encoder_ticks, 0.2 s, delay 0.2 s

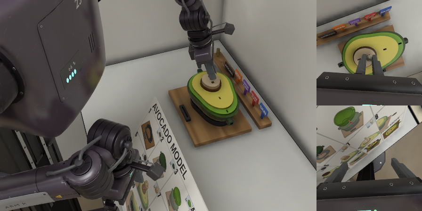R joints -31 8 -27 133 -55 -102 81, 214 -57 198, 8 0 -100, 0 -100 0, 110. L joints 27 103 -82 118 -19 -17 107, 292 459 157, 29 5 -95, 19 -98 1, 14. Torso joints 856. Base. Camera 448 -454 955, -25 66 -71, 95 31 -5
1692,2136,1738,3559,1421,884,2970,110,2354,3215,1117,3391,1836,1852,3270,14,856,0,0,2048

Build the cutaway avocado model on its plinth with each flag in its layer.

1692,2136,1738,3559,1421,885,2970,110,2348,3199,1111,3377,1849,1848,3264,0,856,0,0,2048
